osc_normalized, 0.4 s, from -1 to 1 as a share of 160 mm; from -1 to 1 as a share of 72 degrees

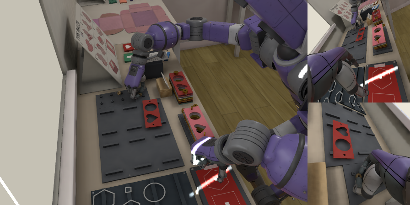R 577 -263 -3, -8 -9 -99, 67 74 -12, 4, tips 17 33 106, 18 60 107, 6 44 69, -10 41 62. L 465 230 97, 0 0 -100, -45 89 0, 45, tips 15 -6 125, 15 -88 126, 6 -43 74, -10 -40 66. Base. Camera 666 669 717, -12 -77 -63, -98 21 -7

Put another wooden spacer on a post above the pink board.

[-0.048, 0.104, 0.194, 0.000, 0.001, 0.035, 0.95, 0.000, 0.008, 0.002, 0.000, 0.000, 0.000, 0.000, 0.000, 0.000, 0.000, 0.000, 0.000, 0.000, 0.000, 0.000, 0.000, 0.000, 0.000, 0.06, 0.000, 0.000, 0.000, 0.000, 0.000, 0.000, 0.000, 0.000, 0.000, 0.000, 0.000, 0.000, 0.000, 0.000, 0.000]
